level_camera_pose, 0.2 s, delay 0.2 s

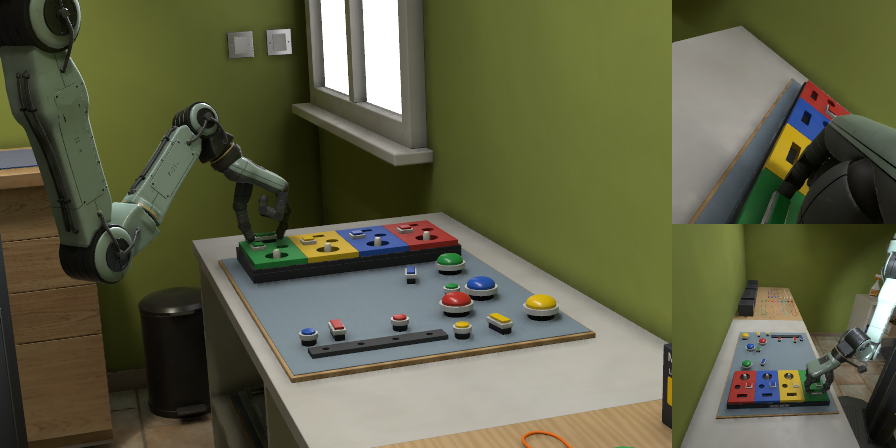R -165 500 2023, 0 100 -1, 97 0 25, 25, tips 20 24 149, 20 83 150, 8 54 76, -13 52 67. Base. Camera 572, -1 24 97, 100 5 0
R459625756500600499597500525025t500500500i500500500m500500500r500500500 B500500500

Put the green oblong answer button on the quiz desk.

R459625756500600499597500525027t500498500i500501500r500499500
